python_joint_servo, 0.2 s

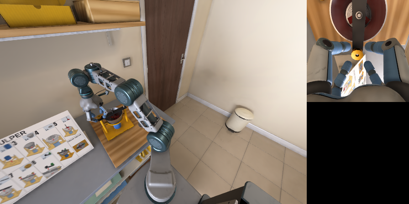R joints 46 -61 31 58 -71 90 -45, 548 55 214, 0 0 -100, -66 75 0, 51, tips 0 -35 157, 35 0 157, 0 35 157, -35 0 158. Torso joints 582. Base. Camera 0 104 702, 54 -52 -66, -70 -72 0
arm.servo_j([0.795, -1.060, 0.550, 1.016, -1.244, 1.572, -0.783])
arm.gripper.move(0.051)
arm.move_thumb(0.000, -0.035, 0.157)
arm.move_index(0.035, 0.000, 0.157)
arm.move_middle(0.000, 0.035, 0.157)
arm.move_ring(-0.035, 0.000, 0.158)
torso.move(0.582)
base.move(0.000, 0.000, 0.000)

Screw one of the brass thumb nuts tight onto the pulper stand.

arm.servo_j([0.813, -1.085, 0.559, 1.012, -1.203, 1.576, -1.278])
arm.gripper.move(0.043)
arm.move_thumb(0.000, -0.031, 0.157)
arm.move_index(0.031, 0.000, 0.157)
arm.move_middle(0.000, 0.031, 0.157)
arm.move_ring(-0.031, 0.000, 0.158)
